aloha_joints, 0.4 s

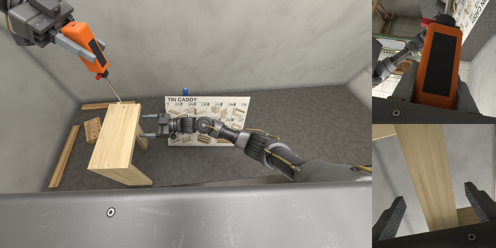R joints 37 10 -69 81 -22 18 34, 447 183 226, 0 100 1, -100 0 0, 86. L joints 117 56 -89 107 -59 53 69, 459 213 572, -13 -75 -65, 99 -17 0, 42. Torso joints 863. Base. Camera 120 -2 764, 53 -2 -85, -3 -100 0
[2.041, 0.984, -1.560, 1.861, -1.035, 0.921, 1.200, 0.38, 0.652, 0.168, -1.204, 1.419, -0.377, 0.315, 0.592, 0.78, 0.863, 0.000, 0.000, 0.000]

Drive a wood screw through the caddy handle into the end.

[2.025, 0.989, -1.568, 1.869, -1.035, 0.909, 1.183, 0.29, 0.653, 0.166, -1.204, 1.417, -0.377, 0.315, 0.592, 0.78, 0.863, 0.000, 0.000, 0.000]
